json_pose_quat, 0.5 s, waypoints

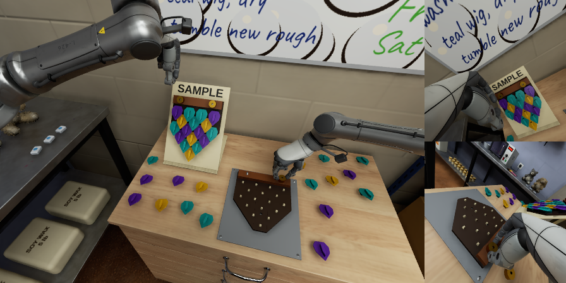R 595 -197 47, -1 -2 -100, -15 99 -2, 8, tips 16 35 133, 16 71 136, 7 47 72, -11 44 64. L 653 162 362, 0 0 -100, -100 0 0, 5, tips 17 -35 122, 19 -66 124, 7 -47 80, -11 -44 71. Base. Camera 137 7 635, 72 7 -69, 9 -100 0
{"right": {"position": [0.595, -0.197, 0.047], "rotation": [0.005, 0.073, -0.997, 0.011], "gripper": 0.008, "thumb": [0.016, 0.035, 0.133], "index": [0.016, 0.071, 0.136], "middle": [0.007, 0.047, 0.072], "ring": [-0.011, 0.044, 0.064]}, "left": {"position": [0.653, 0.162, 0.362], "rotation": [0.001, 0.707, -0.707, -0.001], "gripper": 0.005, "thumb": [0.017, -0.035, 0.122], "index": [0.019, -0.066, 0.124], "middle": [0.007, -0.047, 0.080], "ring": [-0.011, -0.044, 0.071]}, "base": [0.000, 0.000, 0.000]}

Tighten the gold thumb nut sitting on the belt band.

{"right": {"position": [0.596, -0.196, 0.047], "rotation": [0.003, -0.286, -0.958, 0.004], "gripper": 0.000, "thumb": [0.016, 0.043, 0.132], "index": [0.018, 0.059, 0.133], "middle": [0.007, 0.048, 0.068], "ring": [-0.011, 0.046, 0.061]}, "left": {"position": [0.654, 0.162, 0.362], "rotation": [0.001, 0.707, -0.707, -0.002], "middle": [0.007, -0.048, 0.080], "ring": [-0.011, -0.043, 0.071]}, "base": [0.000, 0.000, -0.001]}
